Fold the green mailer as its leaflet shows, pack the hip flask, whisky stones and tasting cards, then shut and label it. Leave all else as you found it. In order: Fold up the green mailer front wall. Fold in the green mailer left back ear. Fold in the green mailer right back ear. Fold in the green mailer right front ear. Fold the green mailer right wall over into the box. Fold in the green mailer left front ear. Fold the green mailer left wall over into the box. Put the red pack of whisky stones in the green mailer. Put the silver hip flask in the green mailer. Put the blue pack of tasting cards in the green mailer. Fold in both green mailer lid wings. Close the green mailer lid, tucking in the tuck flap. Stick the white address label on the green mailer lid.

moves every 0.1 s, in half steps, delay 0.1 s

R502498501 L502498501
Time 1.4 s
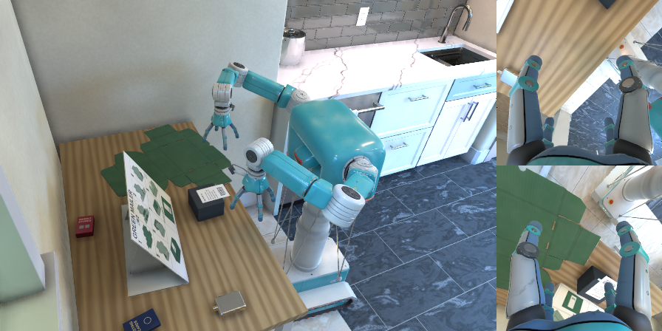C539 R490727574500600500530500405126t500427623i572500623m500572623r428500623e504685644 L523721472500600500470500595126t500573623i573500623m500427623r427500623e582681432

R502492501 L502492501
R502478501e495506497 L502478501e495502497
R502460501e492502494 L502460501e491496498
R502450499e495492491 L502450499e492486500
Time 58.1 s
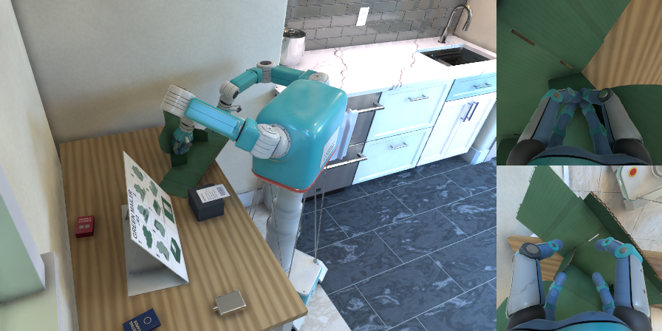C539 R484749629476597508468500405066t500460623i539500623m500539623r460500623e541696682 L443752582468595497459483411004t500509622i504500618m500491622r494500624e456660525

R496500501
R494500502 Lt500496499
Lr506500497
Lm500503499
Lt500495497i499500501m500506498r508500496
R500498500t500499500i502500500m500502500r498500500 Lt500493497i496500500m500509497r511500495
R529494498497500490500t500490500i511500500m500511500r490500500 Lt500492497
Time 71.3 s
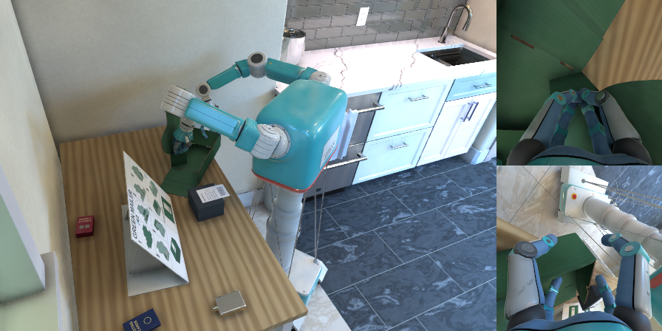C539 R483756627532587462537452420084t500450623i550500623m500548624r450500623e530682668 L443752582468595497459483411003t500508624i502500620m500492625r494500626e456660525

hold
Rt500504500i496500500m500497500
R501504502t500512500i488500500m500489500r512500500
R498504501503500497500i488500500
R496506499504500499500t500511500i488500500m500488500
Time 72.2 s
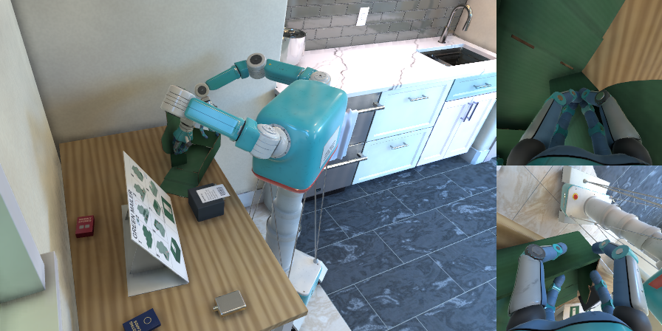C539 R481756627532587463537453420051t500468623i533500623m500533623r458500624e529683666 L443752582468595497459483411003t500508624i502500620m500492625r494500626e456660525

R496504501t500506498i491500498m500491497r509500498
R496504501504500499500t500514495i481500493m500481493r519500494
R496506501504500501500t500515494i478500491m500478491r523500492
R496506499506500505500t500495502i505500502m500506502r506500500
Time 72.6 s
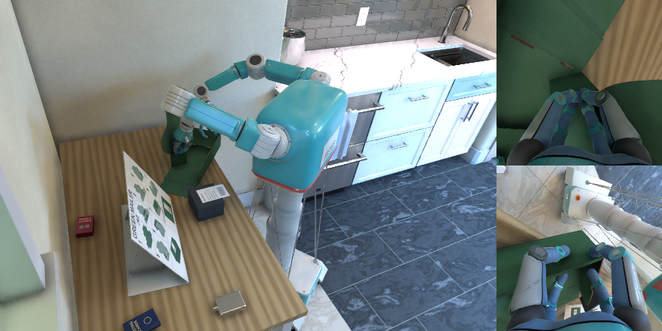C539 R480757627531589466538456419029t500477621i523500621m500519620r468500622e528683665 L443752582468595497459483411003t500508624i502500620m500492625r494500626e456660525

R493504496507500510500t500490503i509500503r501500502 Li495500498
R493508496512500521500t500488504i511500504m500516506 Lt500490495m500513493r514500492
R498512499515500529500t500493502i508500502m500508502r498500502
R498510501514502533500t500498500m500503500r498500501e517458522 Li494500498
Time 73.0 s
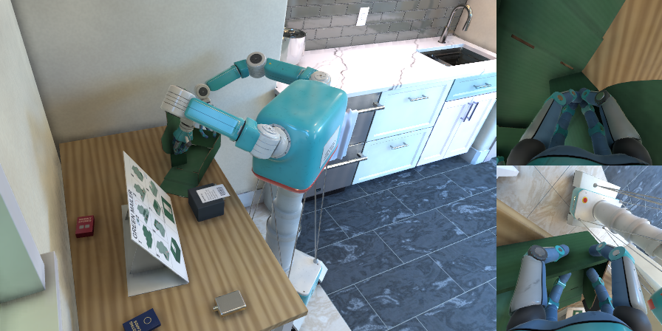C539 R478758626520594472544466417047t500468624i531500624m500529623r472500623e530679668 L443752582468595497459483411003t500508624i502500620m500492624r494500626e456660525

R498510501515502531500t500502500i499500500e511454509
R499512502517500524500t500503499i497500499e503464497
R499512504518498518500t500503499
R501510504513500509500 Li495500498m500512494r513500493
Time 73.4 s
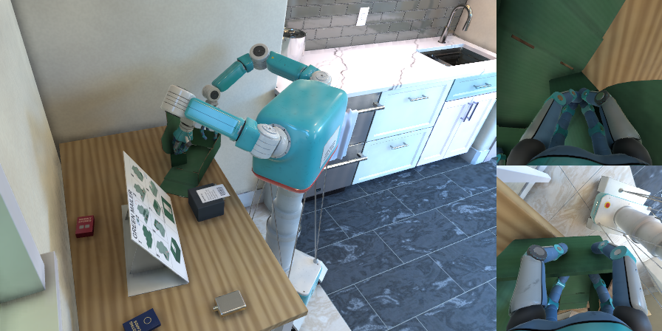C539 R478760626501598481549483414048t500469624i532500624m500530623r470500624e531672669 L443752582468595497459483411003t500508624i502500620m500492624r494500626e456660525

hold
R498502501502500499500r501500500
Rm500499500
Rt500504500i496500500m500501500r502500499
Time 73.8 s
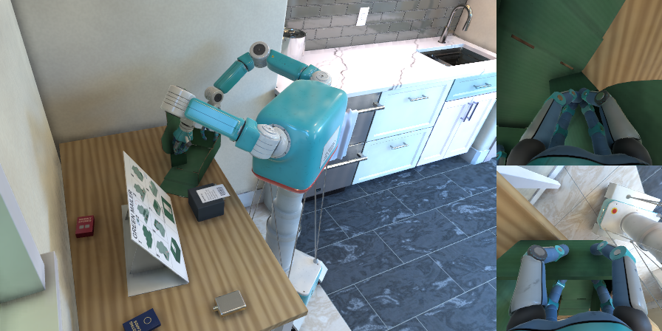C539 R478761627496599487550490414047t500470623i530500623m500531623r469500624e531670667 L443752582468595497459483411003t500508624i502500620m500492624r494500626e456660525

R499502502i495500500
R499504502t500504500i495500500
R499504502t500504500i495500500r501500500
R501504502t500504500i495500500
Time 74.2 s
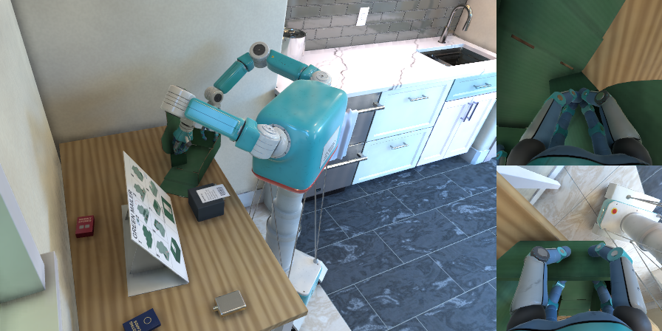C539 R478761627496599487550490414044t500475623i526500623m500531623r469500623e531670667 L443752582468595497459483411003t500508624i502500620m500492624r494500626e456660525

R501504502t500504500i495500500
R499504502t500499500i494500500
R499504502t500504498i492500497m500493498r509500497
R501504502t500515493i478500488m500477491r524500490
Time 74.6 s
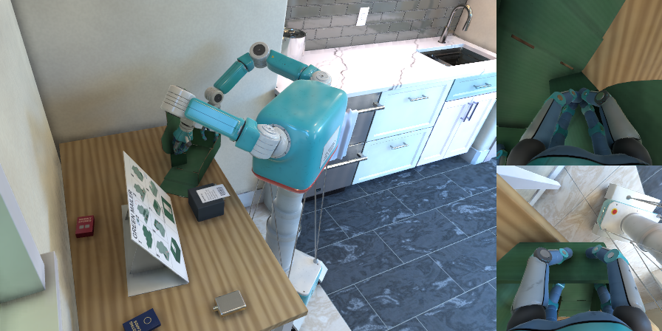C539 R478762627496599487550491414041t500477623i521500624m500532623r469500623e531670668 L443752582468595497459483411003t500508624i502500620m500492624r494500626e456660525

R501504502t500525486i467500477m500465482r537500480
R498502501i469500478m500469483
Rt500519488i469500477m500469482r532500481
R498498499t500520487i467500475m500468481r533500479
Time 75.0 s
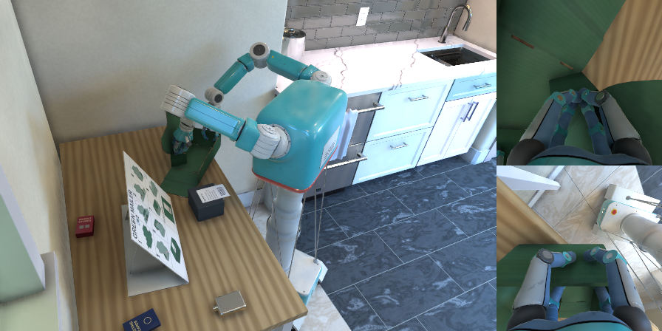C539 R478762628496599487550490414027t500484620i517500622m500524621r476500621e531671668 L443752582468595496459483411003t500508624i502500620m500492624r494500626e456660525

hold
R498496499
R497494497
R497492497t500514491i474500482m500475487r526500486
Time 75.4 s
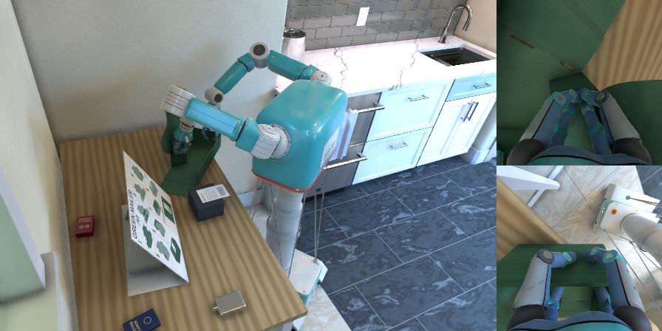C539 R478762628497599486550490414026t500485620i517500622m500524621r476500621e531671668 L443752582468595496459483411003t500508624i502500620m500492624r494500626e456660525

Ri473500482
Rt500517489i471500479m500474484r527500483
Rt500518488i470500476m500473482r528500481
Rt500515490i473500479m500477485r524500484
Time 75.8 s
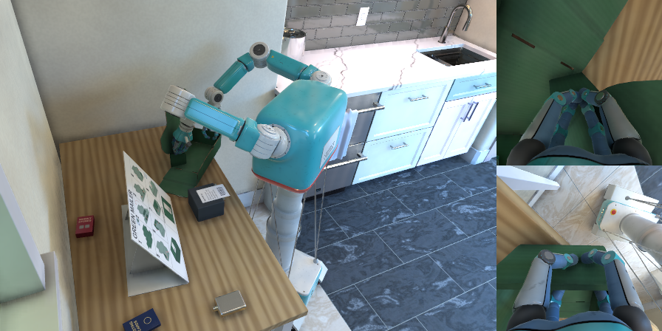C539 R478762628497599487550490414012t500490617i512500619m500515618r486500618e531670668 L443752582468595496459483411003t500508624i502500620m500492624r494500626e456660525

Rm500480487r521500486
Rt500513491
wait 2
R497502497502500499500
R497506497506500498500
R497508497506502500500
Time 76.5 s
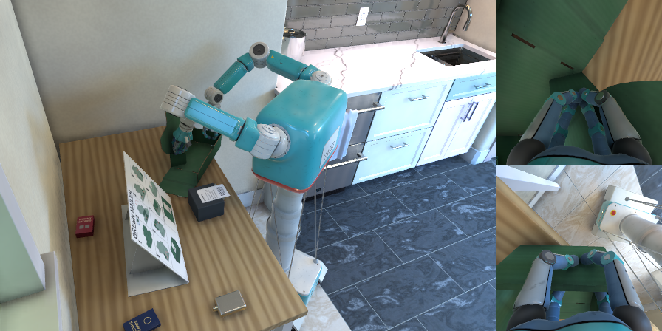C539 R478762628497599488550491414012t500490617i512500619m500515618r486500618e531670667 L443752582468595496459482411002t500508624i502500620m500492624r494500626e456660525

R495510497506502500500
R496514499508500498500
R496520499510500497500
R496522499515500496500
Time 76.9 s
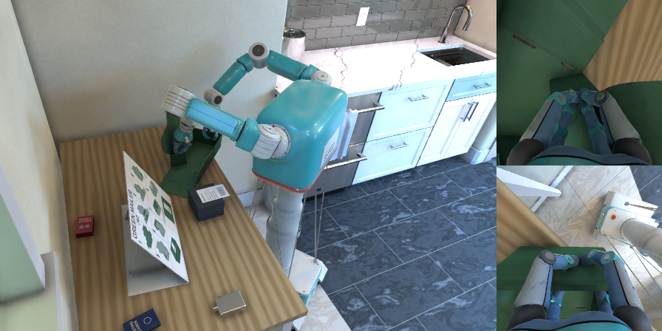C539 R478763628498600494550496413012t500490617i512500619m500515617r486500617e529670664 L443752582468595496459482411002t500508624i502500620m500492624r494500626e456660525

R495526497523500493500
R497528497529502492500
R497528497529502492500e473512437
R498528499519500492500e480514452
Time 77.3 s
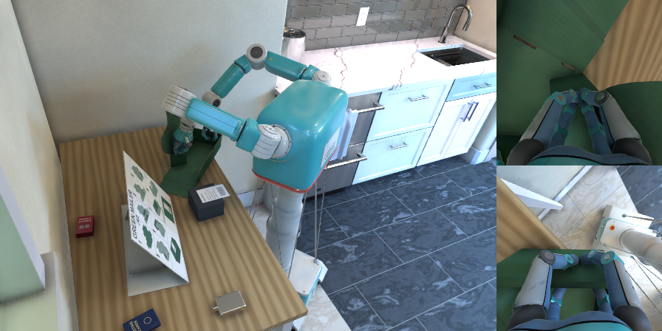C539 R478763627502599512549509413013t500489618i512500619m500515617r486500617e525668653 L443752582468595496459482411002t500508624i502500620m500492624r494500626e456660525

Re490518480
hold
hold
R498518501496500499500t500512493i480500486m500485492r516500492
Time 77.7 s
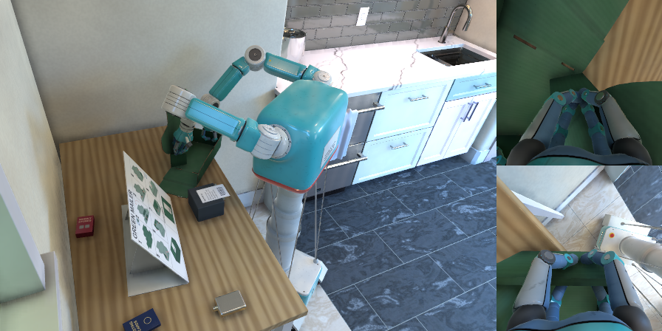C539 R478763627504599517549513414013t500488618i512500619m500515616r486500616e524668651 L443752582468595496459482411002t500508624i502500620m500492624r494500626e456660525

R498506501492500500500t500504498i492500496m500494498r506500498
R498498501488498501500t500499500i501500500m500501500r499500500
R496488501488498501500t500498500i502500500m500502500r498500500
R490464503486500502500t500497500i503500500m500503500r497500500
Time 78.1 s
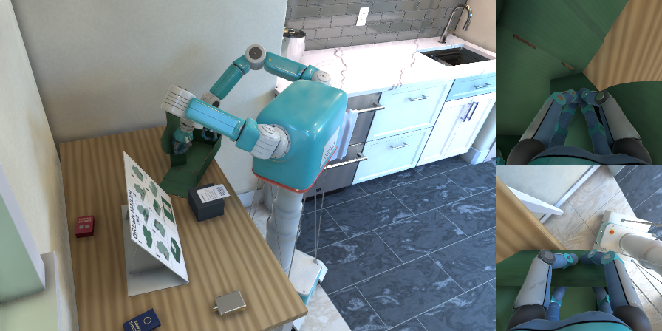C539 R478762627502600510550507413015t500487618i513500619m500516617r485500617e526668657 L443752582468595496459482411002t500508624i502500620m500492624r494500626e456660525

R482442503484500503500t500496500i504500500m500504500r496500500e518474526
R474434497483500505500t500482503i519500502m500517504r483500504 Lt500489495i493500498m500513493r515500492
R468440489481500506500t500471503i530500502m500523505r477500505 Lt500488494i492500497m500515492r516500491
R464462475480500504500t500475503i529500502m500519505r481500505 Li491500496m500516491r517500490
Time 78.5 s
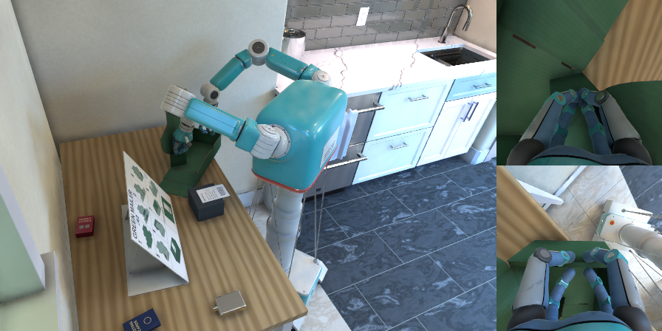C539 R474751627499600497549498413036t500475621i524500621m500525620r476500619e529664662 L443752582468595496459482411002t500508625i501500620m500492624r494500626e456660525

R463482467482500503500t500488501i514500501m500511502r488500502 Lt500488493
R476494474488500503500t500498501i503500501m500505501r494500502
Rr497500501
Rm500502500
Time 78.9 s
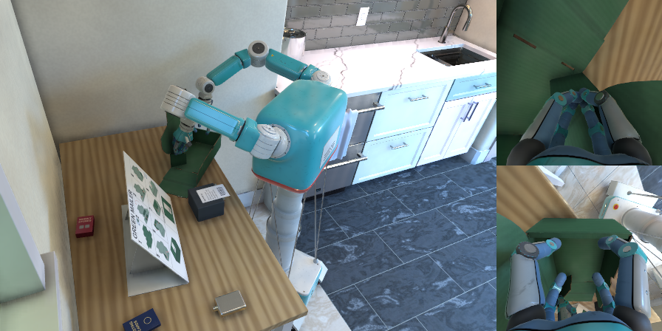C539 R468747621496599487550490414069t500458623i543500623m500540623r460500623e528667661 L443752582468595496459483411003t500508625i501500620m500492625r494500626e456660525

hold
Rm500501500
hold
R498508499
R498520499499502498500
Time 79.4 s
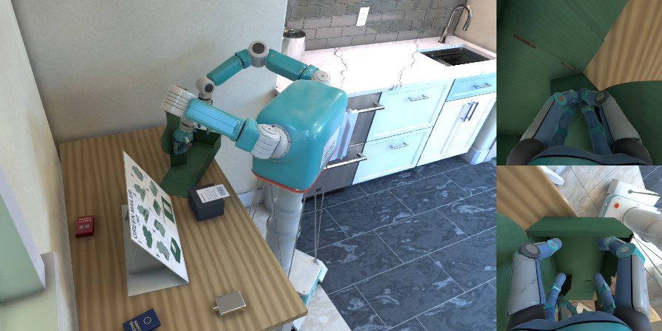C539 R468748621496599487550491414070t500458623i542500623m500541623r459500623e528667661 L443752582468595496459482411003t500508625i501500620m500492625r494500626e456660525

R498524499499504498500e493510492
R498520501
R499520498
R499526498
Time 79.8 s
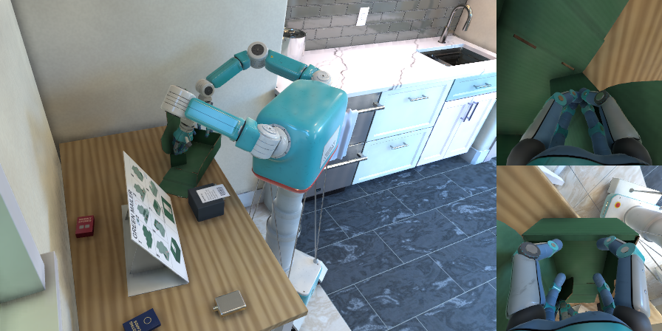C539 R468750621496599487548491413068t500459623i542500623m500541623r459500623e527668660 L443752582468595496459483411002t500508624i501500620m500492625r494500626e456660525

R500518500
R499494504
R502474506t500496501
R499464504
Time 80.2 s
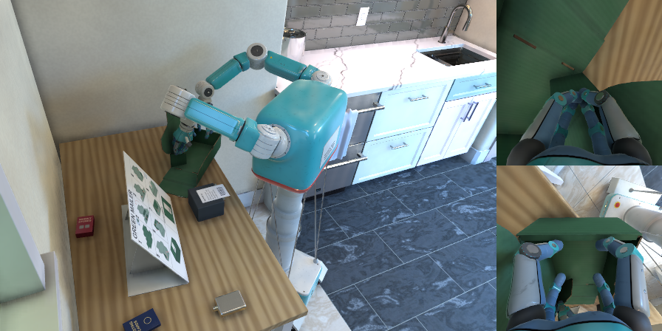C539 R468751621497599487548490413068t500460623i540500623m500541623r459500623e527669660 L443752582468595496459483411002t500508624i501500620m500492625r494500626e456660525

R498470499 Lt500487493i491500495m500517490r518500489
R498484499t500501500 Li490500494m500518489r519500488
Lt500486492i489500494r520500488
Lt500485492i488500493m500520488r521500487
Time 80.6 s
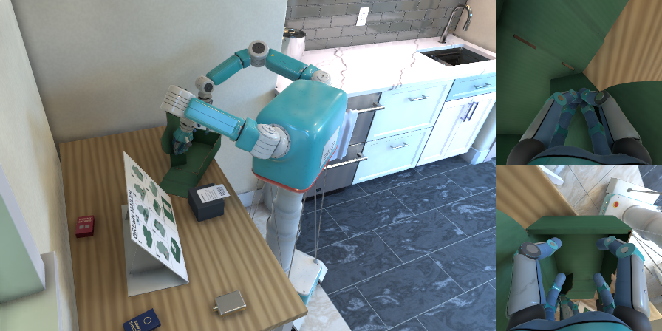C539 R468746621497599487548490413070t500458624i542500623m500541623r459500623e528666661 L443752582468595496459482411002t500508624i501500620m500492624r494500626e456660525

Lt500484491i487500492m500521487r522500486
R500500508504500499500t500509500i492500500m500492500r508500500 L497510497499502498500t500492496i493500496m500511494r512500494
R504502520510500497500t500504499i495500499m500495499r505500499 L498496494499504498500t500500499i499500500m500500501r500500501
R508504527515500496500t500513497i481500496m500481496r519500496 L500488492499512498500t500502500i501500500m500498500r498500499
R510508528517500495500t500506500i495500500m500495500r505500500e496490487 L504488491499524498500t500504499i505500500m500497499r494500498
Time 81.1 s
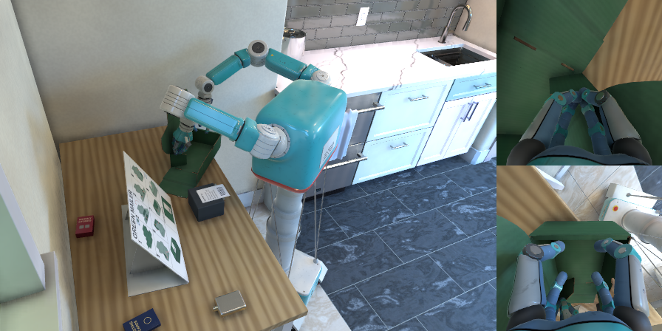C539 R468747624498600491548493412059t500464623i536500623m500536623r464500623e528666661 L443752581469595497457482412005t500509625i502500621m500490626r493500627e456659525

R509510522513500496500i497500501m500497501r503500501 L507490490500532500500t500510499i515500501m500491498r487500498e500488479
R506514515508500498500t500503500i496500500m500496500r505500500 L509492487500536500500t500517499i524500502m500483498r481500498e502484477
R504518507504500499500t500514495i479500493m500479493r521500493 L509490487500536500500t500522499i529500503m500477499r476500499
R502518501t500504499i495500499m500496499r505500499 L510488485500536500500t500525499i531500502m500473500r473500499
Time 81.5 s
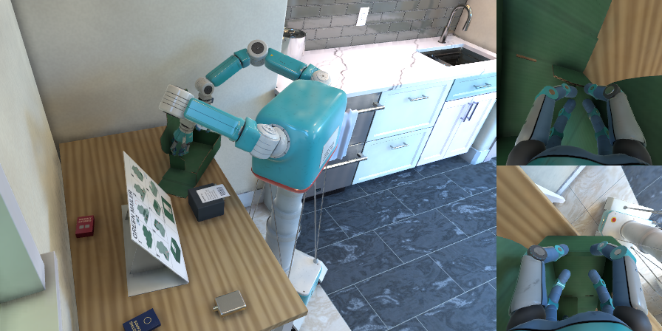C539 R470751629501600500548499412037t500474622i524500621m500524621r476500621e528665659 L444750579469595505434482427036t500526624i522500622m500476623r477500624e456656518

R502516499t500496501i505500502m500506502r494500502 L515486481501526496500t500526500i531500501m500472500r472500500
R502516499t500492503 L526488474501506489500t500527500i530500500m500471500r470500499
R502516499 L533490472500490485500t500520499i522500499m500478499r477500499
R502516499m500503501 L533492470497476484500t500511499r486500499
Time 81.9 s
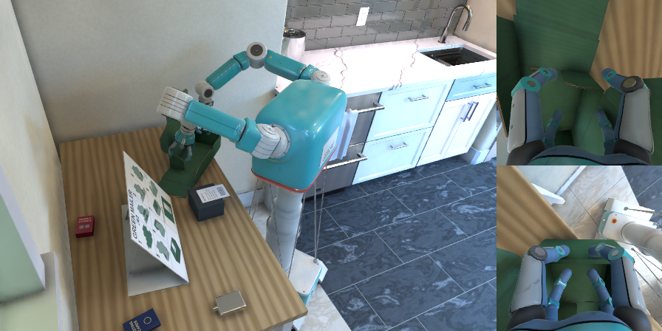C539 R470754629501600500548500412045t500471623i528500623m500529623r472500623e527668659 L449748574475597508428487432100t500558624i557500624m500444624r444500624e456654511

R502516499 L533492470499470482500i505500499
R502516499 L533492472499468482500r498500500
R502514499 L533492472499468482500
R502514499 L533494472497470484500
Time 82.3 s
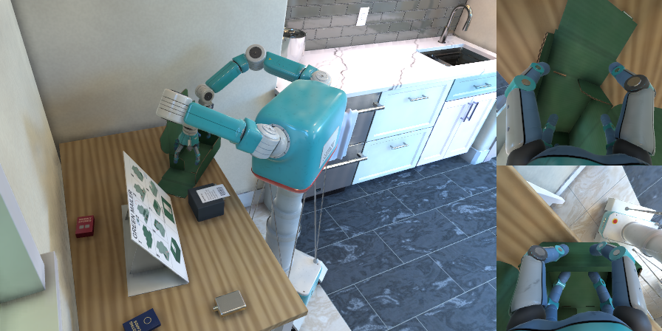C539 R470758629501600500548500412046t500470623i529500623m500530623r471500623e526670659 L456747568488599503444495417109t500561623i561500623m500439623r438500623e456654506

R502516499 L533494470497470484500
R501516498 L531492470499468482500e503496476
R499510498 L525494478500476485500
R500504500 L514496490
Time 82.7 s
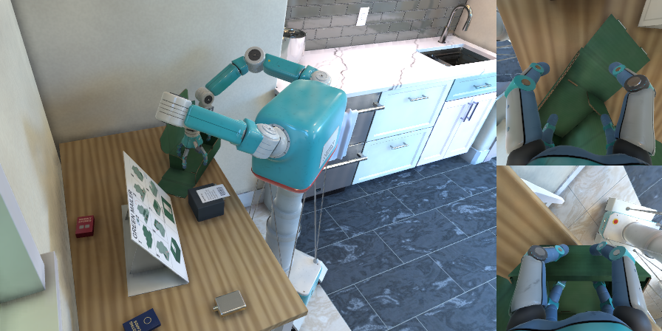C539 R470762629501600500548500412046t500470623i529500623m500530623r471500623e526672658 L462746562498600500461500408109t500561623i561500623m500439623r438500623e457654502

L505498496499498498500
hold
hold
hold
R504496499
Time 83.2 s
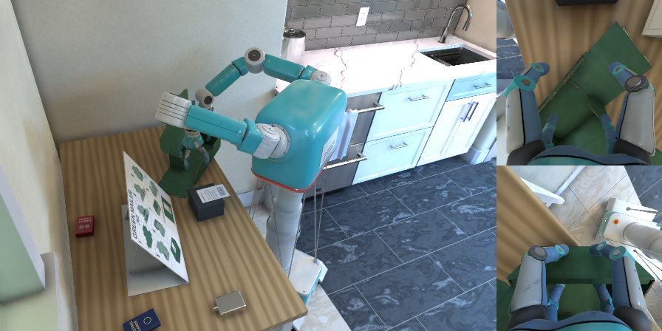C539 R470762629501600500548500412046t500470623i529500623m500530623r471500623e526673658 L463746562500600500463500407109t500561623i561500623m500439623r438500623e457653501

R506494498 L504498499
hold
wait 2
Rt500505500i495500500m500495500r505500500
hold
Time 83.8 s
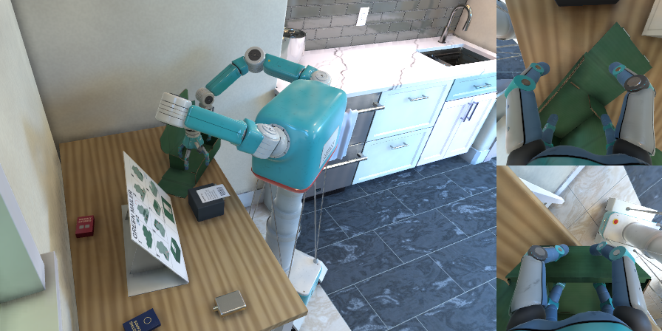C539 R470762629501600500548500412046t500470623i529500623m500530623r471500623e526673658 L463746562500600500463500407109t500561623i561500623m500439623r438500623e457653501

Rt500505500i495500500m500495500r505500500
Rt500505500i495500500m500495500r505500500
Rt500505500i495500500m500495500r505500500
Rt500505500i495500500m500495500r505500500
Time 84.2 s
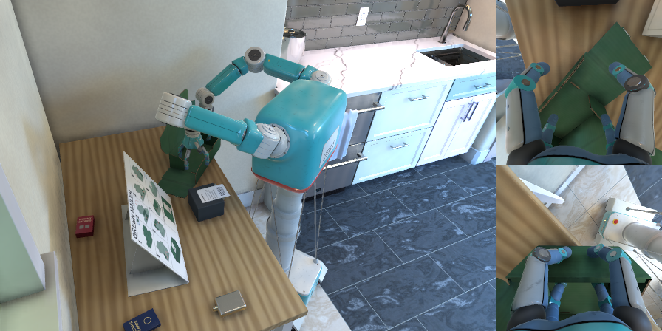C539 R470762629501600500548500412033t500477623i523500623m500524623r477500623e526673658 L463746562500600500463500407109t500561623i561500623m500439623r438500623e457653501

Rt500505500i495500500m500494500r505500500
Rt500505500i495500500m500494500r505500500
Rt500506500i495500500m500494500r506500500
Rt500506500i495500500m500494500r506500500
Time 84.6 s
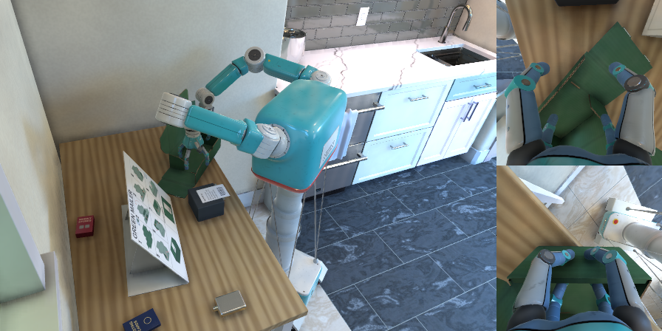C539 R470762629501600500548500412021t500483623i518500623m500518624r482500623e526673658 L463746562500600500463500407109t500561623i561500623m500439623r438500623e457653501

Rt500504500i495500500m500494500r506500500
Rt500500499i494500499m500499499r501500499
Rt500504498i496500498m500494497r505500498
Rt500512494i487500493m500485492r515500492
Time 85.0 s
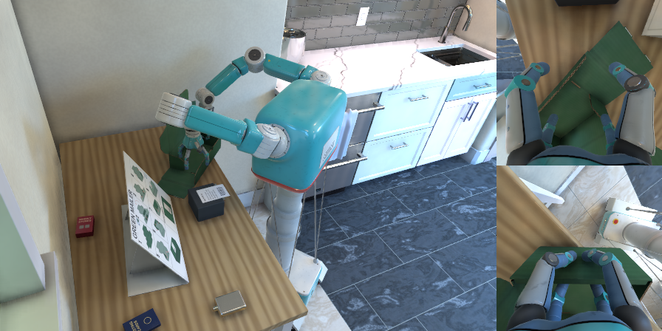C539 R470762629501600500548500412017t500485624i514500624m500515625r485500624e526672658 L463746562500600500463500407109t500561623i561500623m500439623r438500623e457653501

Rt500518491i479500487m500476486r524500486
Rt500519489i476500484m500473483r526500483
hold
hold
R501496510500490500500 L519494507500504500500
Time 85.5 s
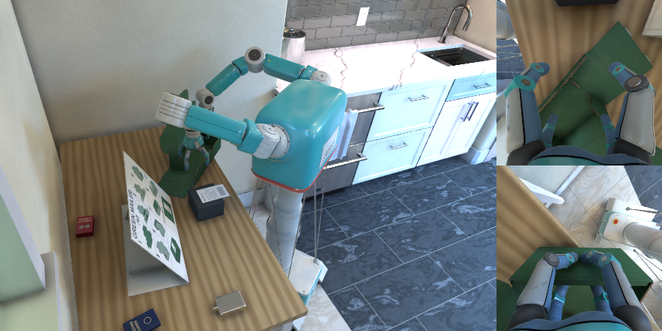C539 R470762629501600500548500412011t500488623i512500622m500513623r488500623e526673658 L463746562500600500463500407109t500561623i561500623m500439623r438500623e457653501

R498496521500480500500e505500509 L537490514500506500500
R498498528501476502500 L547488518500508500500
R497498524501476502500 L546488516500508500500
R497496520500478500500 L544490516500510500500
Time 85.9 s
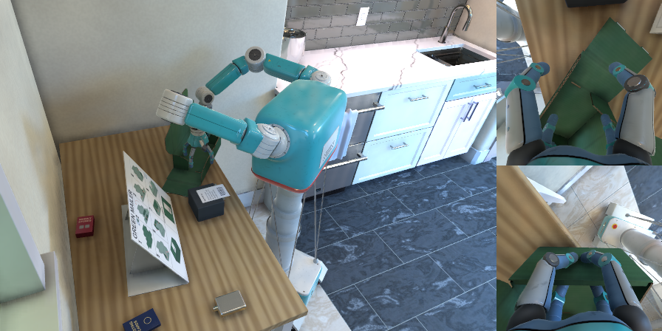C539 R470762633500600500557500418011t500488623i512500622m500513623r488500623e527673660 L469745564500600500459500409109t500561623i561500623m500439623r438500623e457652504

R497496518500478500500 L544490516500510500500
R494496516500476500500 L544490516500508500500
R495498512500476500500 L544488516500508500500
R495498510500476500500 L544488516500508500500e509486539
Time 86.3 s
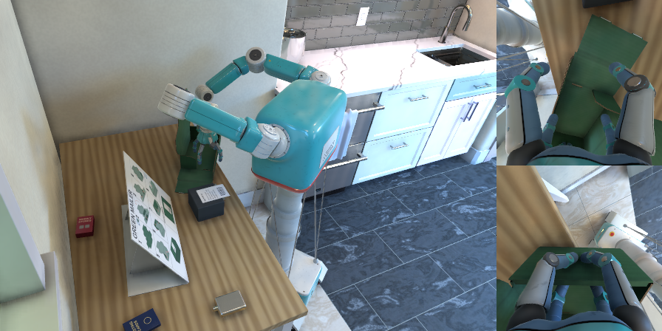C539 R468762637501600500572500431011t500488623i512500622m500513623r488500623e527675663 L480743568500600500453500412109t500561623i561500623m500439623r438500623e458650512

R494496508501476502500 L545490518500510500500
R493496506501478502500 L545490518500510500500
R494498502500478500500 L544490516500508500500
R494498500500476500500 L542490517500508500500
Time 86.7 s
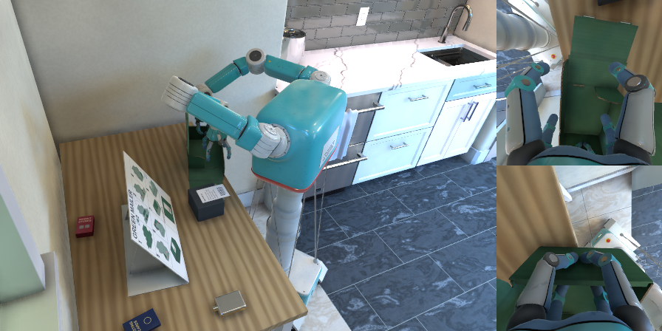C539 R467762639500600500583500444011t500488623i512500622m500513623r488500623e527677663 L489741572500600500447500415109t500561623i561500623m500439623r438500623e460648521

R493496498500478500500e496504493 L542490515500508500500
R496496499500486500500 L528492509
hold
hold
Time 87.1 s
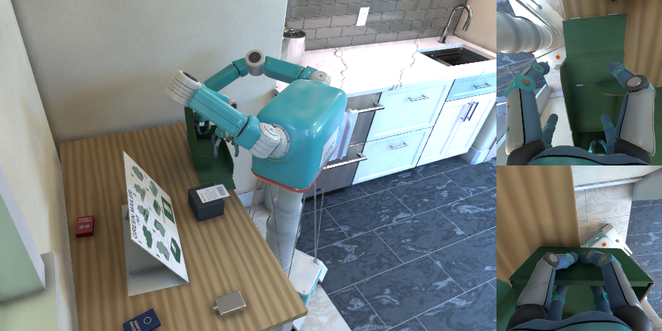C539 R466762639501600500589500454011t500488623i512500622m500513623r488500623e527678662 L496740575500600499443499418109t500561623i561500623m500439623r438500623e461647525

L500498500
Rt500513492i482500489m500481488r519500488
Rt500505498i494500497m500493497r507500497
Rt500499500i501500500m500501500r499500500
Rt500498500i502500500m500502500r498500500
Rt500497500i503500500m500503500r497500500
Rt500496499i504500499m500504499r496500499
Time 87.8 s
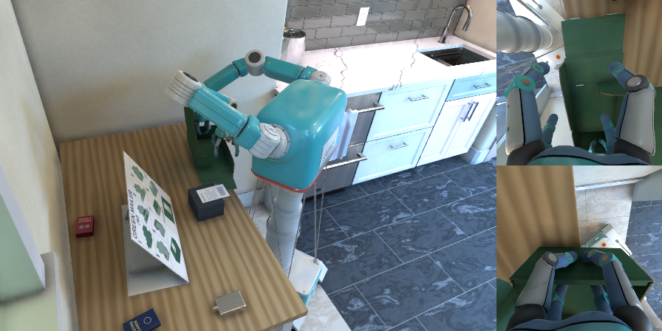C539 R466762639501600500589500455016t500485623i514500623m500515623r486500623e527678662 L496740575500600500443500418109t500561623i561500623m500439623r438500623e461647525

Rt500488499i513500499m500512499r487500499
Rt500480500i521500500m500522499r480500500
Rt500476500i526500501m500526500r475500500
Rt500474500i528500501m500527500r473500500
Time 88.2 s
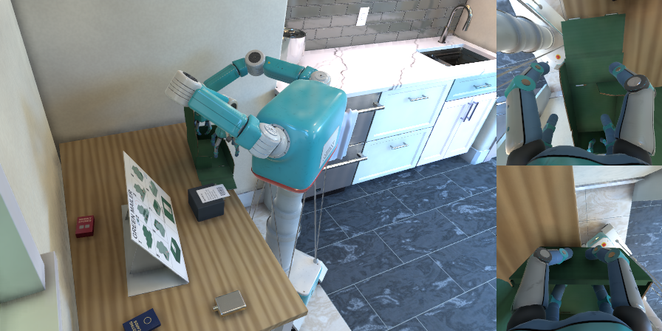C539 R466762639501600500589500455038t500474623i524500622m500525623r475500623e527678662 L496740575500600500443500418109t500561623i561500623m500439623r438500623e461647525

Ri519500500m500518500
Rr488500500
hold
Ri502500500
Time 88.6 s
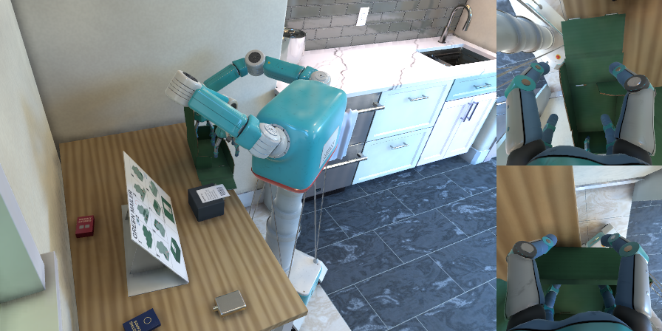C539 R466762639501600500589500455089t500449623i550500623m500551623r449500623e527678662 L496740575500600500443500418109t500561623i561500623m500439623r438500623e461647525

R501492498
R501466498
R504438499
R508424498e513450509
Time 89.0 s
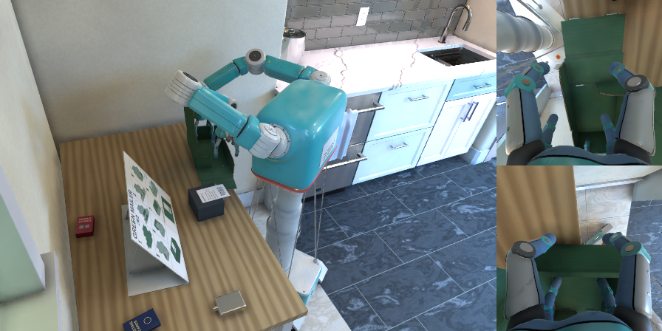C539 R465757639501600500589500455090t500448623i551500623m500551623r449500623e527676662 L496740575500600500443500418109t500561623i561500623m500439623r438500623e461647525

R518426491500504500500e512444505
R548444478502512499500
R579468463502520499500
R597482455500524500500e533440520
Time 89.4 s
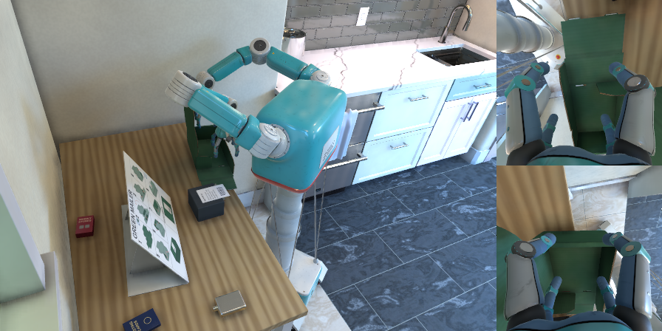C539 R475744634500600501585500447090t500448623i551500623m500551623r448500623e533661666 L496740575500600500443500418109t500561623i561500623m500439623r438500623e461647525

R599488453500526500500e530442510
R601490452500526500500e526446503
R601490452500526500500e524448495
R603490451500526500500
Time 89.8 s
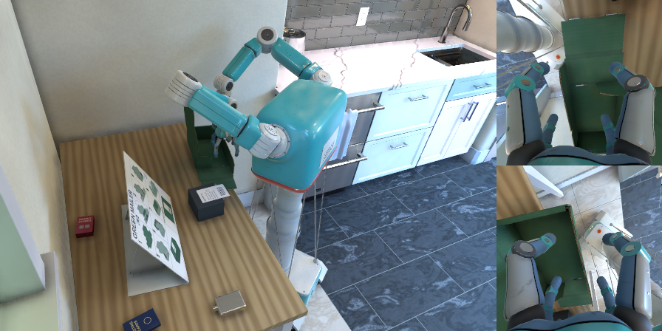C539 R493742625499600501575501434090t500448623i551500623m500551623r448500623e537652667 L496740575500600500443500418109t500561623i561500623m500439623r438500623e461647525

R601490452499526498500
R601490452499526498500e513454473
R593490456500526500500
R559494473502516499500
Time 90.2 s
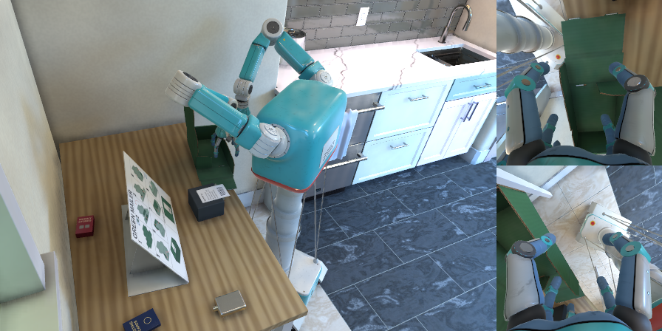C539 R517740614499600500560501420090t500448623i551500623m500551623r448500623e542639662 L496740575500600500443500418109t500561623i561500623m500439623r438500623e461647525

R522498489
R502498499
hold
hold
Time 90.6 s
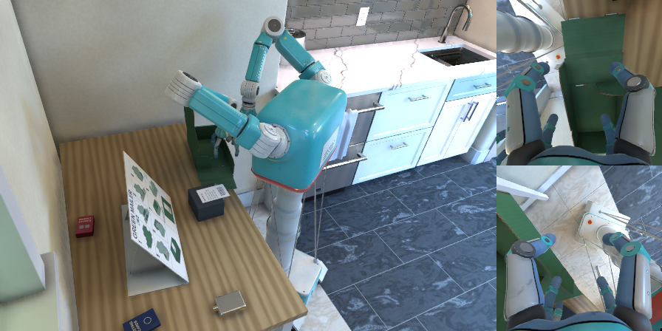C539 R519740613500600501558501418090t500448623i551500623m500551623r448500623e542638660 L496740575500600500443500418109t500561623i561500623m500439623r438500623e461647525

hold
B500500501
B500500505
R502498499 B500500512
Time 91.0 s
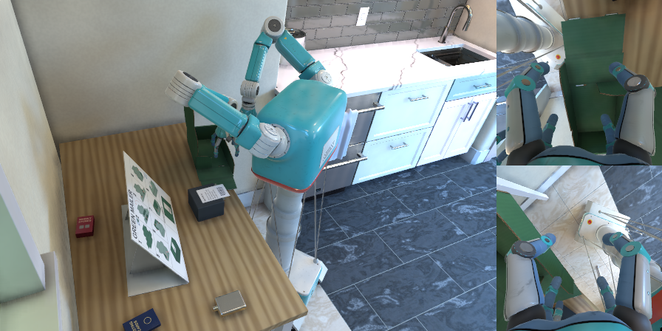C539 R519740612500600501558501418090t500448623i551500623m500551623r448500623e542638660 L496740575500600500443500418109t500561623i561500623m500439623r438500623e461647525

B501500520
B501501526
B501502531
B501503536
